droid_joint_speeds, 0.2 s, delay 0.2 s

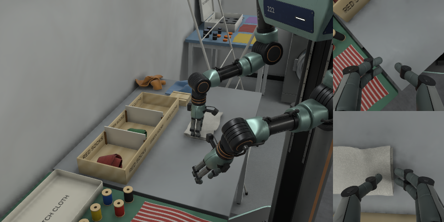R joints -17 -6 96 -9 -82 -47, 302 -218 35, -5 -6 -100, 68 73 -8, 25, tips 0 -22 145, 12 21 147, -12 21 147. L joints 0 -3 90 21 -81 -2, 450 120 107, 15 -41 -90, -99 -3 -15, 25, tips 0 22 146, 12 -21 147, -12 -21 147. Torso joints 940. Base. Camera 854 809 800, -32 -81 -50, -93 38 -1

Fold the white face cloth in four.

[0.04, -0.01, -0.11, -0.05, 0.04, 0.01, 0.81, 0.000, 0.000, 0.000, 0.000, -0.005, 0.000, 0.000, -0.005, 0.000, 0.00, 0.00, 0.00, 0.00, 0.00, 0.00, 0.80, 0.000, 0.000, 0.000, 0.000, 0.000, 0.000, 0.000, 0.000, 0.000, 0.000, 0.000, 0.000, 0.00]
